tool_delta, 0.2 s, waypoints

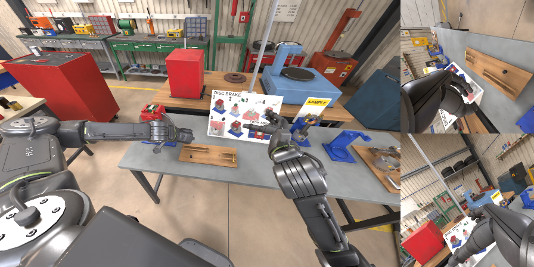R 178 266 318, -51 23 83, 84 -9 54, 81, tips 13 -10 103, 18 89 104, 3 90 105, -11 90 102, -24 88 86. L -74 475 436, -10 64 77, -95 -29 12, 22, tips 13 -22 105, 20 -57 106, 6 -57 105, -9 -34 55, -18 -33 50. Base. Camera 1458, 0 72 69, 100 0 0

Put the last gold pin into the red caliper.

R500500500500500500500 L516434503505496494501t500500500i500500500m500500500r500500499l500500500 B500500500
